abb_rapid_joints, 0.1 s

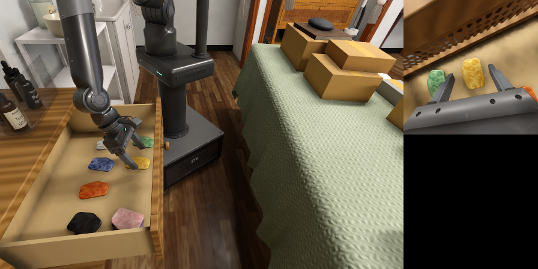R joints -29 55 16 101 20 31 62, 415 437 38, -30 27 -92, 66 75 1, 80. Camera 564 919 543, -50 -57 -65, -77 63 5
MoveAbsJ [-28.9,54.7,16.1,100.7,20.4,31.0,62.0], vmax, fine, tool0;
g_MoveTo 80.1;

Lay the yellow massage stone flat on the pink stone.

MoveAbsJ [-28.7,55.9,16.0,100.2,20.3,30.5,61.5], vmax, fine, tool0;
